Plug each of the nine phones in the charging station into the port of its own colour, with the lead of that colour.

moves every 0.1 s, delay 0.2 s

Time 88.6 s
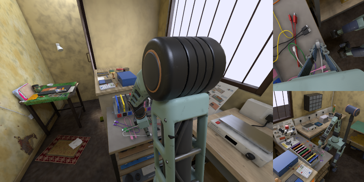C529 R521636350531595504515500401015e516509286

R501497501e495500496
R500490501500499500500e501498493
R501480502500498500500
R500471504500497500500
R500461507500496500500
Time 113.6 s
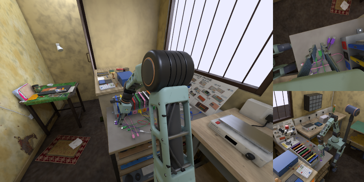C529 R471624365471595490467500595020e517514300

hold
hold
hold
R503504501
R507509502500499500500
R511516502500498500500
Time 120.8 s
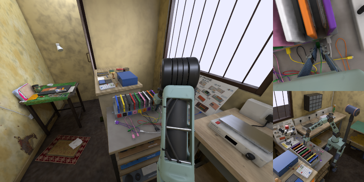C529 R542629407490594532595500531015e529520312

R497500508
R497500509
R496500511
R496500512
R495500513
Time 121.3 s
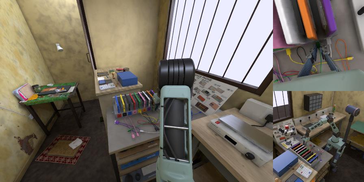C529 R542629409490595531595500531015e527522314

hold
hold
R497500509
R498500506
R499500503
R500500500
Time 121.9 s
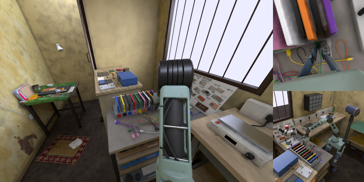C529 R542629409490594531595500531015e527522314

R500499498503500500500
R501499497503501500500
R501499497503501501500
R501498497503500501500
R501498497502500501500
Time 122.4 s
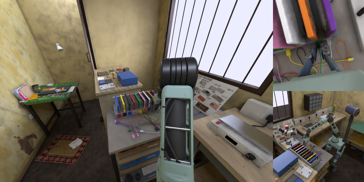C529 R542630408489593536595500530015e528520311

hold
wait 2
R500497499
R500498501
R499498503
R498498505
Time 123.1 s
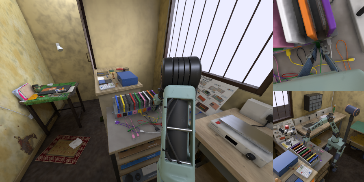C529 R542630408488592537595500530015e529520311

R498498507
R497498509
R496498511
R496498513
R495498513
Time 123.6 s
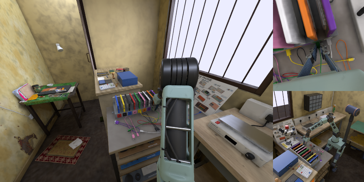C529 R542630409488593536595500530015e528521313

R495499515504501501500
hold
R500501502500500500500
hold
R499502502
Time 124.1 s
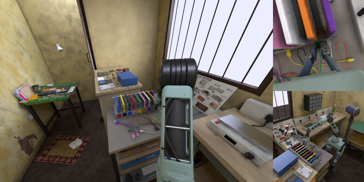C529 R542630410488593535595501531015e528521314

hold
hold
hold
R499502502
R500502501500500500510
R500502501500500500509
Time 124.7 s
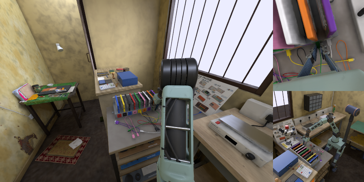C529 R542630409488593535595501531015e528521313

R500501499
R501496496
R502491494499501500495
R506486489498506501500
R509483485496513504500
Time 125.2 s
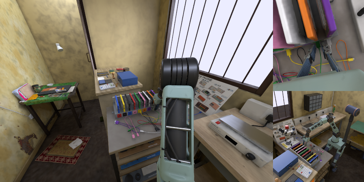C529 R542628408488593534595501530020e528520311

R514485481491525507500
R519489480487537510500
R520493479485545510500
R521496478484549509500
R521498479484551507500
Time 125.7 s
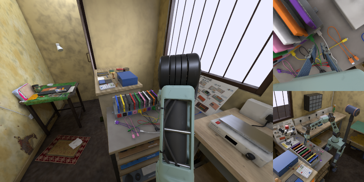C529 R550621398491597523596515476020e526518308

R521499480485551504500
R520499480486551501500
R520499479487551499500
R521499479488552496500
R520499480488552494500
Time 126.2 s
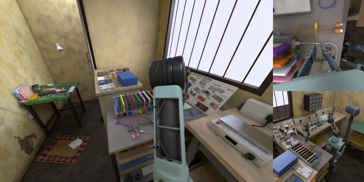C529 R562620386497600502533503406020e522522314

R519499481489551491500
R520499480489552489500
R519498480491551487500e485518520
R519499481492549485500
R517502482493545485500
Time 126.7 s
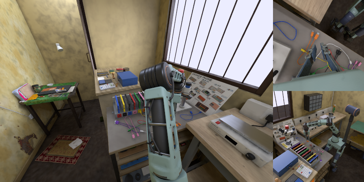C529 R572619375505598481440488421020e515529323

R514505485495536487500
R509507490497524491500
R505508494498512495500
hold
R501502499500501499500
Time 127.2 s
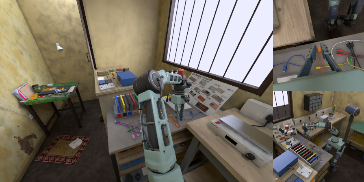C529 R578621369509594468405499468020e511537330

hold
hold
hold
R499505501
R499512501501500501500
R500519501502500501500
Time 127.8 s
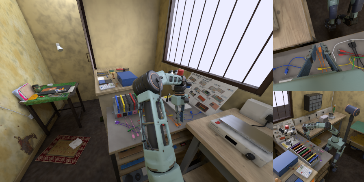C529 R579622368510594468405500469020e511537331

R500522500
R500521498501500500500
R500518497
R501512497
R501508498501500500525
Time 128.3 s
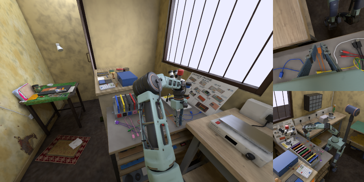C529 R579632368509595470405499469020e511540333

hold
hold
R500501500
hold
hold
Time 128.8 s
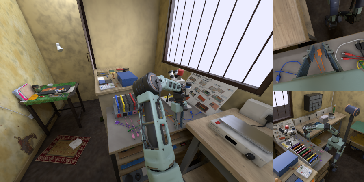C529 R579635367509595471405500469045e511540333

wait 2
R500501500499500500490
R500501501499500500490
R500501502500500500476
R498501504
R497501507
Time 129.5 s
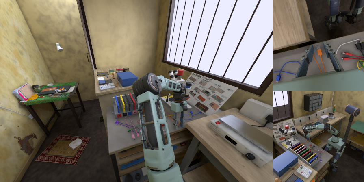C529 R579635368509595470405500469035e511540333

R496501509
R496501511
R497501511
R497502509
R497503506
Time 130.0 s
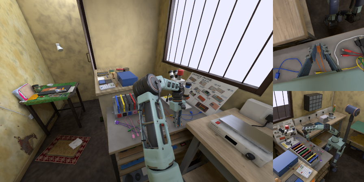C529 R577635372509595470405500469020e511542335

R498503504
hold
R499503503501500501480
hold
hold
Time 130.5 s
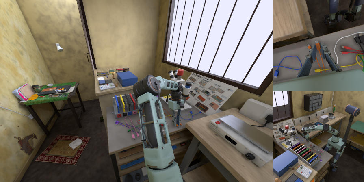C529 R577635374509595470405500469020e511543336

R498503501500500500500
hold
hold
hold
hold
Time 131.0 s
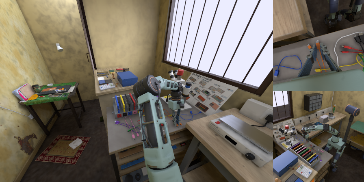C529 R577635374509595470405500469015e511543336

R499499500500500501500
R499493500
R500482498500498503500
R500471496500496505500
R500460494499493507500
R499451493498490509500
R499444491499487512500
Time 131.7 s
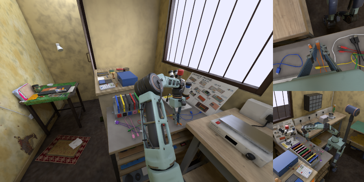C529 R576626373505595471407495465015e514538331

R499439490499485513500
R499438489500483512500
R499439490502482511500
R499438490505480509500
R499439491507480507500
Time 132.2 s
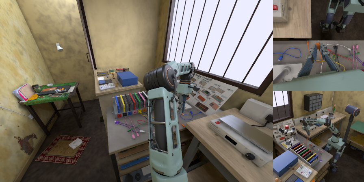C529 R576595368494595470423477441015e524527321

R499438492509479505500
R499438493512478502500
R500437495515477499500
R502440499516476496500
R506445505517476493500
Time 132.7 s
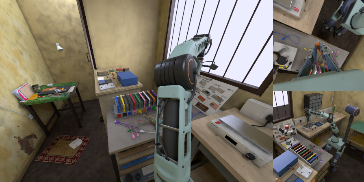C529 R575561363495599486455485412015e527517305

R509450509517476491500
R511459512516478490500
R512468514514481490500
R511480512510486491500
R508489510507491494500
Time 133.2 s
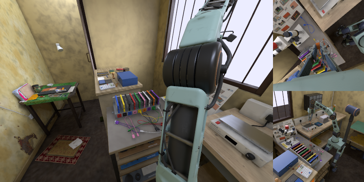C529 R579534366509598517497517402015e529512294

R504496506503496497500
R501499502501499499500
hold
hold
hold
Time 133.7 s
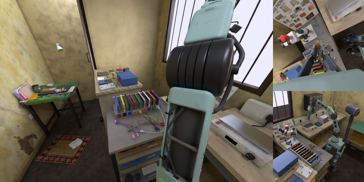C529 R582530370514595527510526404015e529511292

hold
hold
hold
hold
hold
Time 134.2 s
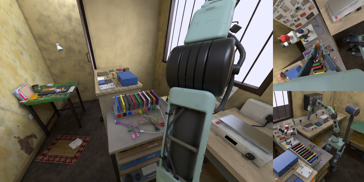C529 R582530370514595527510526404015e529511292

hold
hold
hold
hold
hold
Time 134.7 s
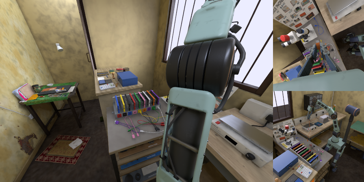C529 R582530370514595527510526404015e529511292

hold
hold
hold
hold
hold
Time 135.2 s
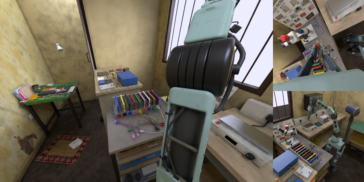C529 R582530370514595527510526404015e529511292

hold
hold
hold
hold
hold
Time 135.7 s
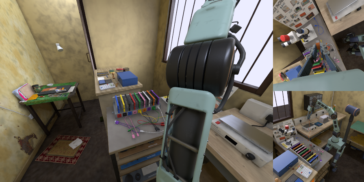C529 R582530370514595527510526404015e529511292

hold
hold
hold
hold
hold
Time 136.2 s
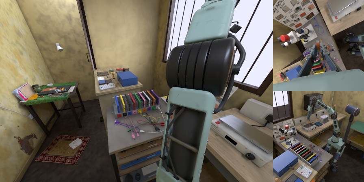C529 R582530370514595527510526404015e529511292

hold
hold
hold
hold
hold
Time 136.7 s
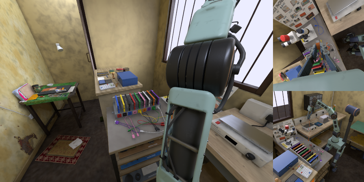C529 R582530370514595527510526404015e529511292

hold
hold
R505501504501499498500
R512503508502497496500
R518508512502494493500
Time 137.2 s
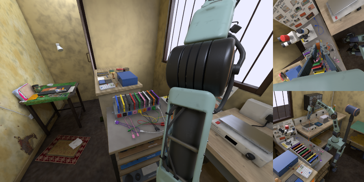C529 R583530370515595527510526404015e529511292

R523514516502491490500
R523522521501487489500
R519530523500483489500
R509539521497480490500e494500501
R497544519495478492500
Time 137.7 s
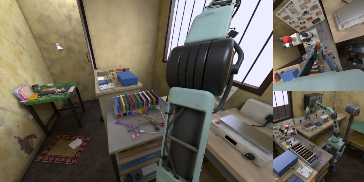C529 R593538378523592533530525408015e529511293

R484546517493477495500
R475547513492478498500
R467546511493478499500
R464544510493479500500
R461543509494479501500
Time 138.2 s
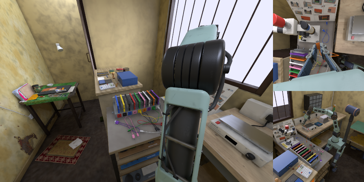C529 R587562388519593531567511426015e526511293

R460542509495479501500
R459541507496479501500
R458539506496479500500
R458539505497479500500
R457539504499478500500
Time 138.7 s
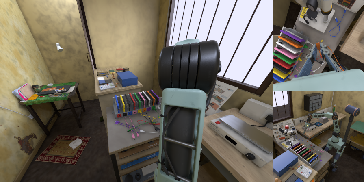C529 R566585393507596527590506458015e523512295

R456539503500477500500
R456537501500478499500
R457537500501478499500
R457536500502478499500
R461535501503481499500
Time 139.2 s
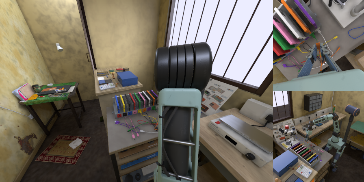C529 R542606394497596526600503498015e520512296

R466532502503484499500
R474529503502488499500
R481524504502492500500
R489518505501495500500
R495512505
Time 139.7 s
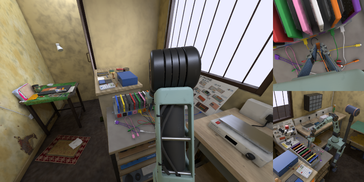C529 R524624396491595529596500528015e518515301

R498508503
R499505502
hold
hold
hold
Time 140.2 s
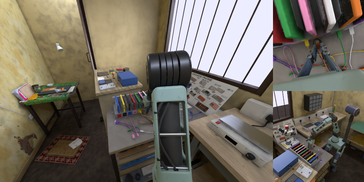C529 R522629398490595529595500531015e518516304

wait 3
R500499502501500500500
R500499505
R499499506
R498500505500499501500
R498500505
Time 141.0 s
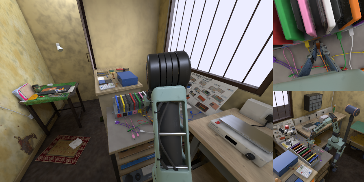C529 R522629399490595530595500531015e518516305

R499500505501500500500
R498500505
R498500506
R497500508
R496500510
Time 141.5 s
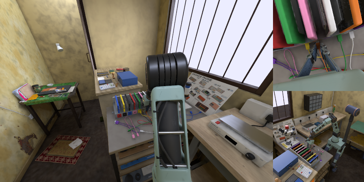C529 R521629401490595530595500532015e517517307

R496501512
R495501514
R494501516
R500502502500500500500
R500501501502500500500
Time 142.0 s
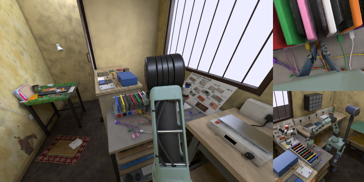C528 R521629402490596527595500531015e517518309

hold
R499499502
hold
hold
hold
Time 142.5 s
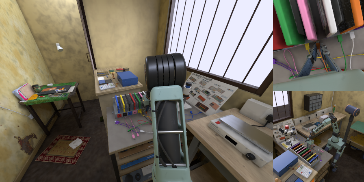C529 R521629401491595528595500531015e517518307

hold
hold
R500499500503500501500
R500499498
R501500498
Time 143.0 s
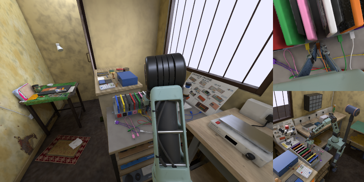C529 R521629401490595530595500531015e517517306

hold
hold
hold
R499501500
hold
hold
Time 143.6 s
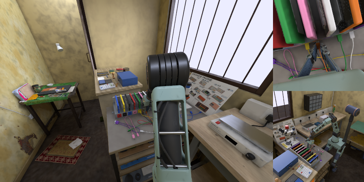C529 R521629401490595531595500531015e518517306

R500501499
hold
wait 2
R499500501
R499500503
R499500504
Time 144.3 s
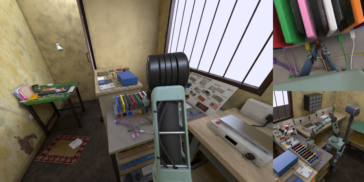C529 R521630401490595531595500531015e518517306

R498501506
R498501507
R497501508
R497501509
R496501511
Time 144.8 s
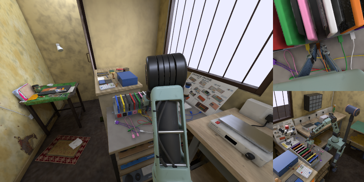C529 R521629402490595530595500531015e517518308

R496501513
R496502512
R496502511
hold
hold
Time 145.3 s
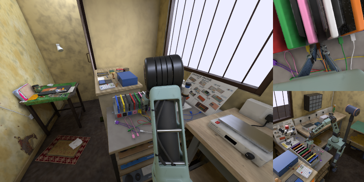C529 R520629404490595529595500531015e517519310

R496502511
hold
hold
hold
hold
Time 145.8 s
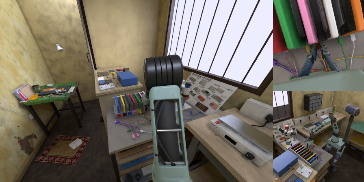C529 R520629404490595528595500531015e517519310

hold
hold
hold
hold
hold
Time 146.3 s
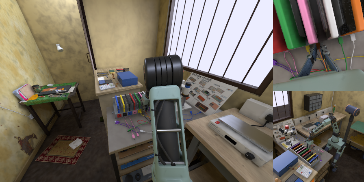C529 R520629404490595528595500531015e517519310

hold
hold
R497501509
R498501507503501501510
R499500504503501501509
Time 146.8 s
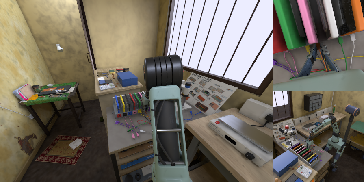C529 R520629404490595528595500531015e517519310

R500500498
R500498497
R501495495500500500496
R500489492500499500500
R495484488500496500500
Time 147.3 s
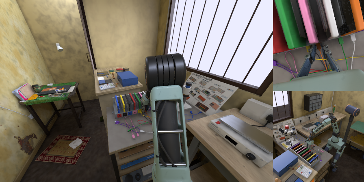C529 R520629403490595531595500531022e517517307

R482483484500490499500
R468487482499485499500
R455492480499480499500
R447497479499476500500
R444498479499475500500
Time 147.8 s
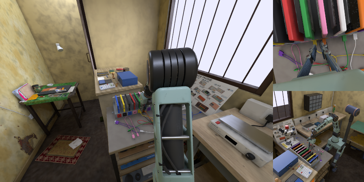C529 R510621395486595528588500547020e517513298

R443499479499475500500
R444498479500475500500
R445498480500475500500
R452501483500478501500
R460505487500482501500
